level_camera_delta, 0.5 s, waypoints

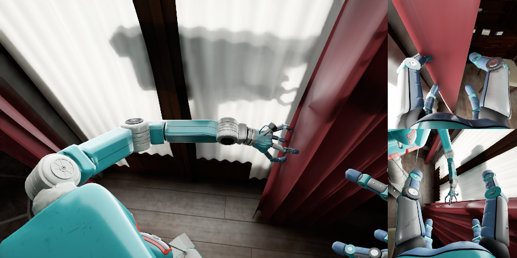R 226 449 105, -54 63 56, 68 -6 73, 126, tips 0 -73 123, 72 0 123, 0 72 123, -72 0 123. L 258 915 421, 94 34 -9, 17 -66 -73, 82, tips 0 48 123, 48 0 123, 0 -48 123, -47 0 123. Camera 1958, -5 88 47, 100 6 0

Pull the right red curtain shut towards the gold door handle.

R499500499500500500500 L296502523499502500485t500483497i471500494m500529494r528500494
